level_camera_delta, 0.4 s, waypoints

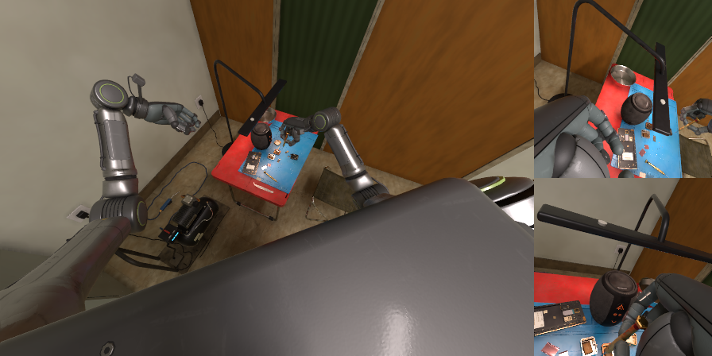R 89 631 588, -23 97 -4, -53 -9 84, 0, tips 22 44 127, 23 65 130, 8 54 74, -12 51 67, -26 50 60. L -252 464 487, 74 60 -30, -8 -38 -92, 11, tips 21 -35 128, 21 -76 130, 8 -51 88, -12 -48 78, -26 -46 71. Camera 804, 0 85 52, 100 0 0

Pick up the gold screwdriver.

R583549544501524475501t502508497i501492495m500499500r500500500l500500500 L500500500500500500499t500500499i500500500m500500500r500500500l500500499
